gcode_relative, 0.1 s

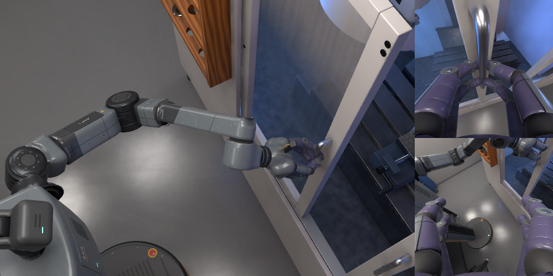R 387 -286 1496, 18 77 -61, 89 -39 -24, 151, tips 22 -87 176, 22 87 176, -22 87 176, -22 -87 176. L 809 -55 1342, 81 -25 -53, -30 -95 -1, 0, tips 23 3 174, 22 -5 174, -22 -13 173, -22 8 173. Camera 380 -384 2626, 13 38 -91, 89 -44 -6

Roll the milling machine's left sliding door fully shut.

T1 G91 G1 X-0.1 Y-0.1 Z0.0
T2 G91 G1 X0.2 Y0.3 Z0.0
T2 M100 (thumb) 0.5 4.5 2.9
T2 M100 (index) 0.0 -7.3 6.0
T2 M100 (middle) 0.0 -8.1 5.7
T2 M100 (ring) 0.0 6.9 5.2
